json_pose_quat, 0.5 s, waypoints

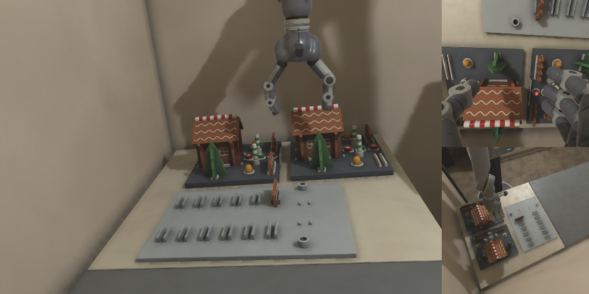R 537 -221 192, 6 3 -100, 99 -12 6, 101, tips 0 -68 176, 30 56 178, 0 55 178, -30 57 178. Base. Camera 650 855 446, 9 -95 -30, -99 -5 -13
{"arm": {"position": [0.537, -0.221, 0.192], "rotation": [0.008, 0.749, 0.662, 0.035], "gripper": 0.101, "thumb": [0.000, -0.068, 0.176], "index": [0.030, 0.056, 0.178], "middle": [0.000, 0.055, 0.178], "ring": [-0.030, 0.057, 0.178]}, "base": [0.000, 0.000, 0.000]}

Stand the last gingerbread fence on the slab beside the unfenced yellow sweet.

{"arm": {"position": [0.575, -0.153, 0.163], "rotation": [0.008, 0.748, 0.661, 0.061], "gripper": 0.062, "thumb": [0.000, -0.050, 0.176], "index": [0.030, 0.033, 0.178], "middle": [0.000, 0.033, 0.178], "ring": [-0.030, 0.034, 0.178]}}
